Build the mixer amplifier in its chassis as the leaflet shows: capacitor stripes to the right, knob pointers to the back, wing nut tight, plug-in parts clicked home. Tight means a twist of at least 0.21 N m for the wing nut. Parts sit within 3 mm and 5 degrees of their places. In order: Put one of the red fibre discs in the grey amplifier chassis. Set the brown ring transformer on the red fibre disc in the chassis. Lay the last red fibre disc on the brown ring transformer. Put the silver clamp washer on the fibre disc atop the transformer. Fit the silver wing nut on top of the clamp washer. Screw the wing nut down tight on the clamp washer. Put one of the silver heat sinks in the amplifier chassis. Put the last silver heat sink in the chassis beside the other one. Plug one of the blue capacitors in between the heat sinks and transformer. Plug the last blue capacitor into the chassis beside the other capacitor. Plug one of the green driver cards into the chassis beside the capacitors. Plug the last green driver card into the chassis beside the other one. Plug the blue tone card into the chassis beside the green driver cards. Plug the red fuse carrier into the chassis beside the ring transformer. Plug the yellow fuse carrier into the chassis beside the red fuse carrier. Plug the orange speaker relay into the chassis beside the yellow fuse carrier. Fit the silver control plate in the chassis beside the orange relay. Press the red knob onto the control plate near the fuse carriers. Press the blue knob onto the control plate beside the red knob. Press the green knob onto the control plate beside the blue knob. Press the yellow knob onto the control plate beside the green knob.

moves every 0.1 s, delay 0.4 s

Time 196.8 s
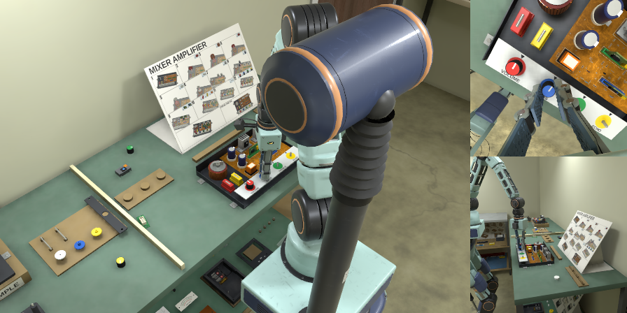C543 R525750501499600500491499600021e537607452

R500498500499500500510
R500498500499500500505
hold
R500500500
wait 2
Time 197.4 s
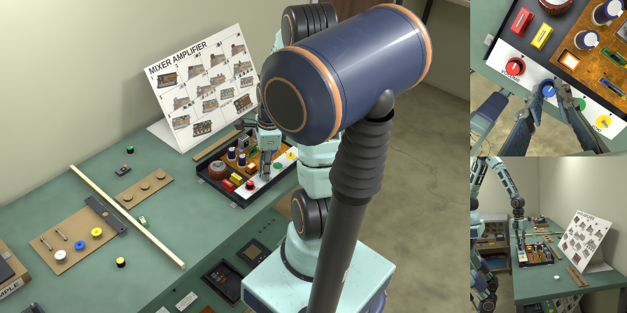C543 R525749501499600500491500600029e537607452

hold
R499483500
R495468502500501500510
R479471506500507501500
R462483512500514501500
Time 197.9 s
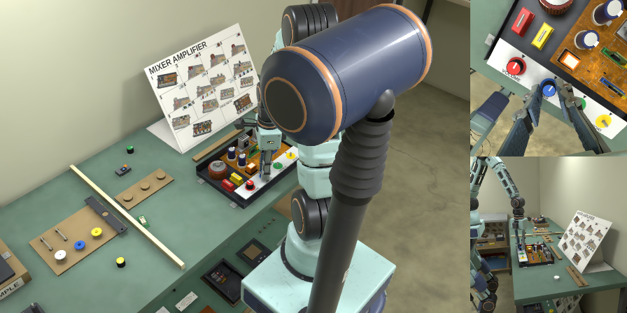C543 R525749501499600500491500600026e537607452

R451493515500517501500
R450498515500519502500
R450500516500520502500
R449501516501519502500e471512508
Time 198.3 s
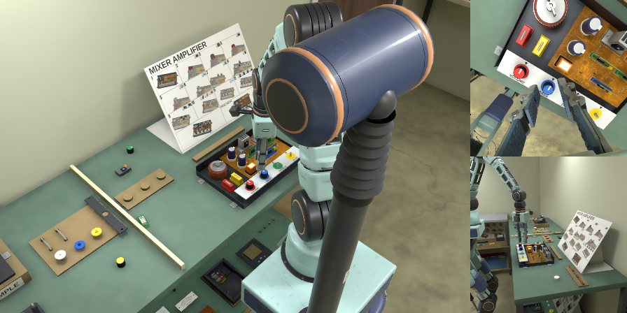C543 R519738503498600500498500600036e537604446

R449501515501519502500e471513506
R449500515501520503500e472514506
R450500516502520503500
R450500516502519502500
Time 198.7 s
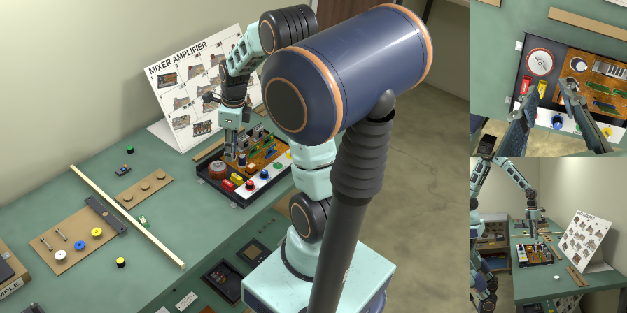C543 R497737510496600501527500596036e526608449

R449500516502519502500
R450500515502519502500
R449500515502520502500
R449500516502519502500
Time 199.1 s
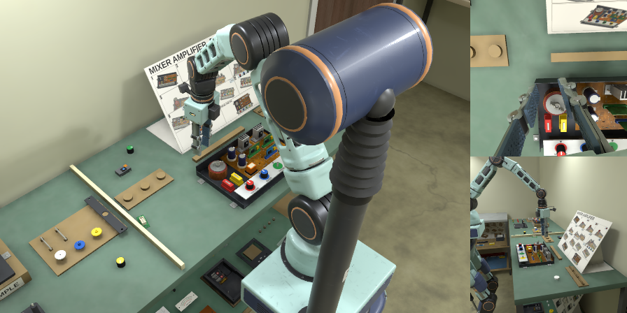C543 R474737517494600504554500584036e513614452

R450500517502519502500
R451500516502519502500
R450500516502520502500
R452502516503519501500
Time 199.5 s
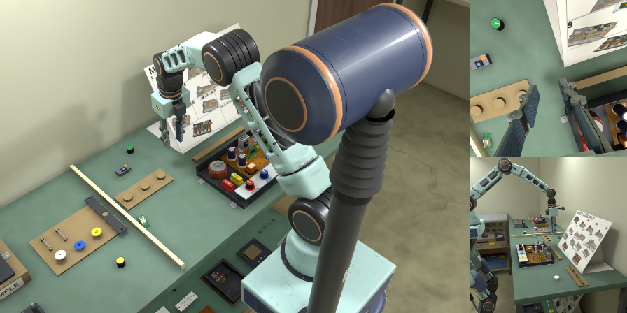C543 R449737525494600508579500562036e496627455

R459508513502515501500
R467516511502511501500
R476521510502508502500
R486527506
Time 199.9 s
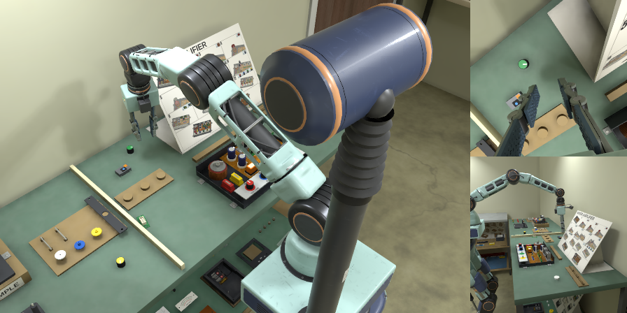C543 R430737531496599511592500539036e487640457

R495525503
R498514501
R499503501
R500499500500500500500
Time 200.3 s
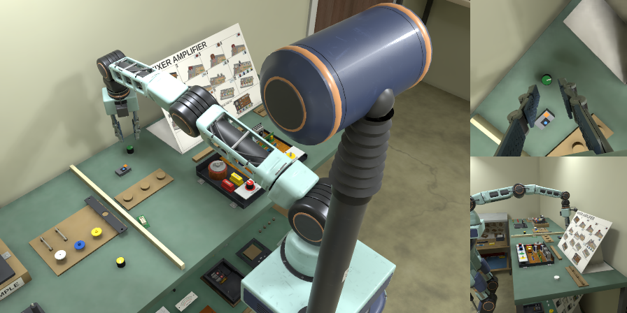C543 R417745535497599513597500524036e480664463

hold
R500500501
hold
hold
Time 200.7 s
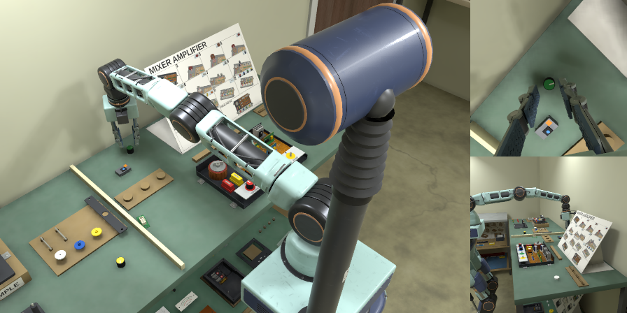C543 R416750535497599514597500524036e479669464

R500508500
R500515501500499500500
R499518501500498500500
R499515501
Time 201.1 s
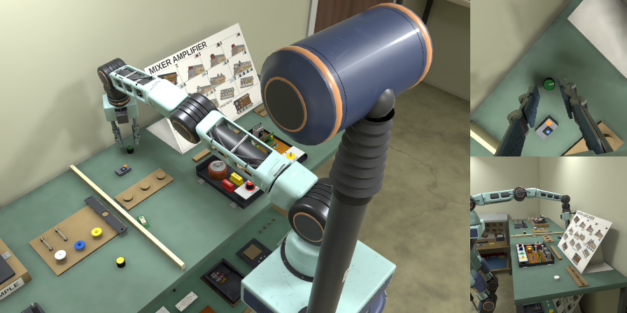C543 R416750536497599513597500524036e479670464

R500509500
hold
R500500500
hold
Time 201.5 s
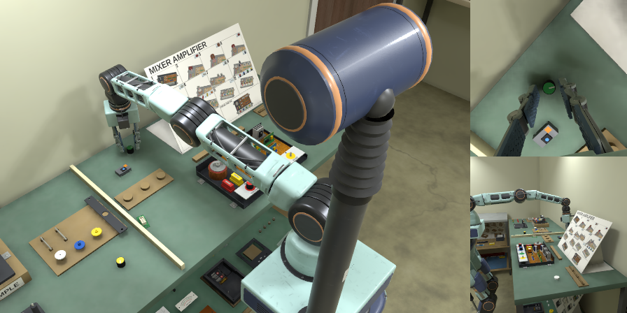C543 R416756536497599513597500526036e479674464

hold
R500500500500500500464
hold
hold
hold
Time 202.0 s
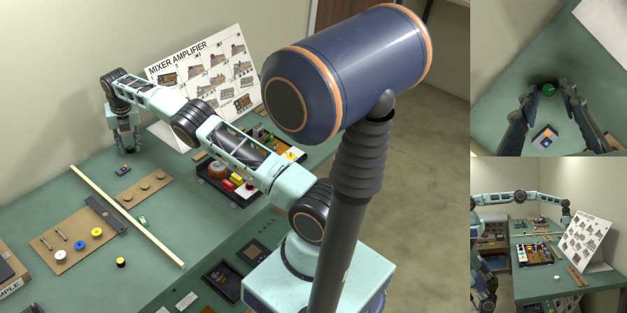C543 R416758536497599513597500526036e479675465

hold
hold
hold
hold
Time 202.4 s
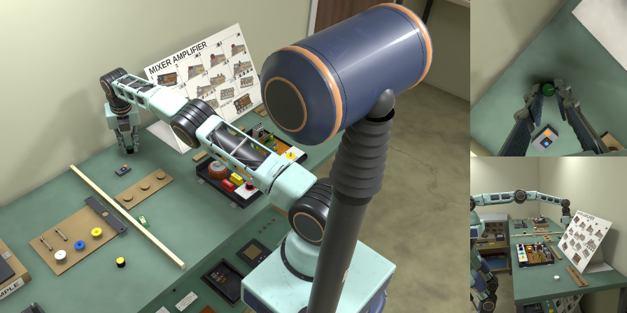C543 R416758536497599513597500526021e479675465

R500481500
R502463500500499500500
R512455497500495500500
R525464494500490500500
R537478493500483500500
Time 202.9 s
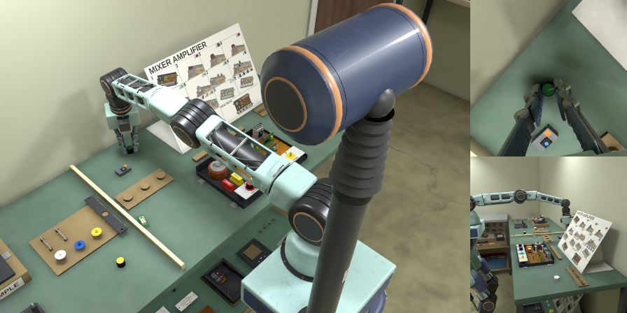C543 R416758536497599513597500526021e479675465

R546492491499477499500
R551500490499475499500
R554501489499473499500
R555501489499472499500
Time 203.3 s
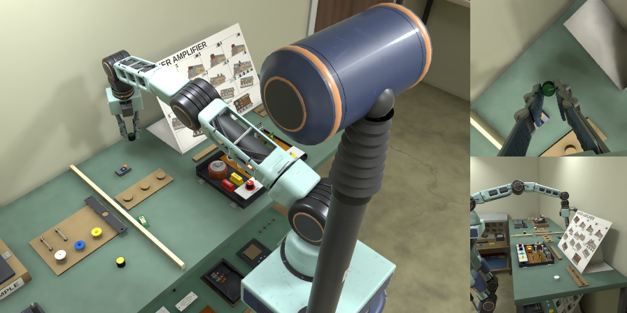C543 R421742535495599514594500533021e482655461

R555501490499473499500
R554501490499473499500
R554500489499472499500
R555500489499472499500
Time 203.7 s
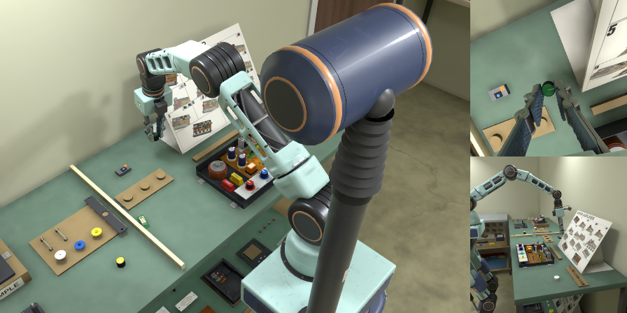C543 R443740531490599511575500566021e495632458

R554500490499473499500e533486501
R555501490499472499500
R554500490499472499500
R554500491500472499500
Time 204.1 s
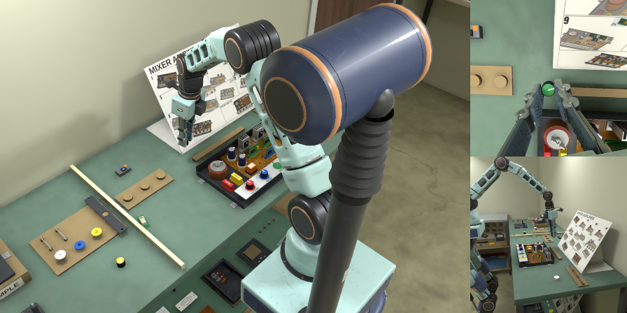C543 R470740525486599506537500593021e517618460

R555500490500472499500
R554500490499473499500
R554500490499473499500
R555501490499472500500
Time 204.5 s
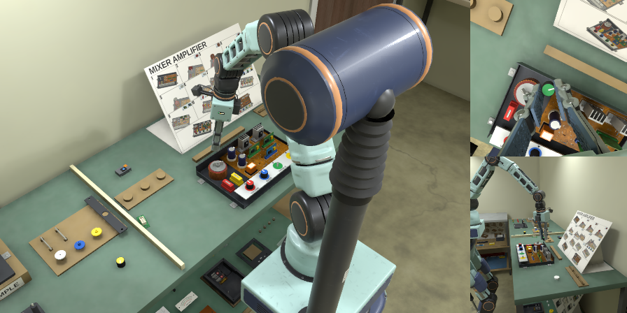C543 R491740521486599500500500600021e528614460

R552501490499473500500
R545504492500477499500
R533509494500483499500
R518509496500491499500
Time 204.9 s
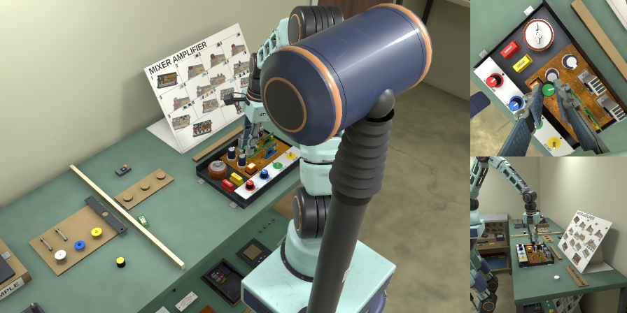C543 R515740517487599495459500591021e543611459

hold
R500500500500500500500
hold
hold
